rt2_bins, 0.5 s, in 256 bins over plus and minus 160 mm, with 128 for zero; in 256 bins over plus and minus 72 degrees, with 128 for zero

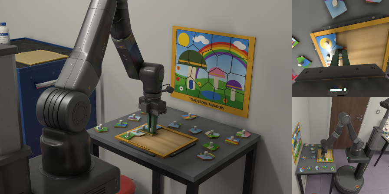R 507 48 828, 0 0 -100, -11 -99 0, 10. Base. Camera -597 -908 1454, 70 63 -32, 67 -74 1

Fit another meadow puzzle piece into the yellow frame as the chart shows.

0 128 129 126 128 128 128 192 128 128 128
